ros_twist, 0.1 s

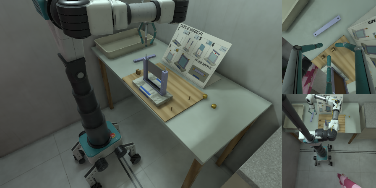R 527 51 1017, -2 1 -100, 28 -96 -1, 52, tips 0 -32 199, 28 16 199, -28 16 199. Base. Camera -144 -768 1530, 43 58 -69, 79 -61 -2

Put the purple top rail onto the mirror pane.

twist: {linear: {x: 0.081, y: 0.149, z: -0.176}, angular: {x: 0.05, y: -0.06, z: -0.84}}
gripper: {position: 0.052}
thumb: {thumb_x: 0.000, thumb_y: 0.000, thumb_z: 0.000}
index: {index_x: 0.000, index_y: 0.000, index_z: 0.000}
middle: {middle_x: 0.000, middle_y: 0.000, middle_z: 0.000}
cmd_vel: {linear: {x: 0.000, y: 0.000}, angular: {z: 0.00}}
